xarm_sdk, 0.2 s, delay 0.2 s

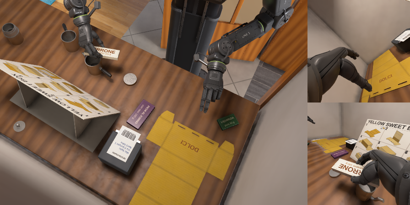R 287 -291 909, 2 57 -82, 98 17 14, 37, tips 12 16 104, 19 65 105, 6 65 105, -8 36 47, -18 35 42. L 383 151 939, 65 9 -76, -76 -1 -65, 81, tips 13 11 103, 20 -89 104, 5 -89 105, -9 -34 56, -18 -33 51. Base. Camera 801 88 1758, -40 -12 -91, -33 94 3
right.set_servo_cartesian([286.8, -291.4, 909.1, 170.5, -33.5, 105.0])
right.set_gripper_position(388)
right.move_thumb(12.2, 15.8, 104.4)
right.move_index(19.3, 65.1, 105.4)
right.move_middle(5.9, 65.4, 105.1)
right.move_ring(-8.1, 35.7, 47.2)
right.move_little(-18.4, 35.0, 42.4)
left.set_servo_cartesian([382.6, 150.8, 938.9, -139.4, 3.3, -86.1])
left.set_gripper_position(850)
left.move_thumb(12.7, 10.6, 103.2)
left.move_index(19.9, -88.9, 104.3)
left.move_middle(5.3, -89.5, 105.3)
left.move_ring(-8.5, -33.5, 55.5)
left.move_little(-17.7, -32.7, 50.5)
base.move(0.0, 0.0, 0.0)

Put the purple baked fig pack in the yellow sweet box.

right.set_servo_cartesian([287.0, -291.7, 909.2, 170.5, -33.5, 105.0])
right.set_gripper_position(236)
right.move_thumb(14.4, 36.7, 99.5)
right.move_index(18.5, 53.8, 103.3)
right.move_middle(5.1, 57.3, 103.1)
right.move_ring(-8.2, 35.1, 46.9)
right.move_little(-17.9, 34.2, 43.2)
left.set_servo_cartesian([400.0, 118.2, 879.4, -154.8, 17.5, -101.1])
left.move_thumb(12.6, 10.3, 103.3)
left.move_index(20.0, -88.9, 104.3)
left.move_ring(-8.6, -33.6, 55.4)
left.move_little(-17.9, -32.6, 50.0)
base.move(0.1, -0.1, 0.0)
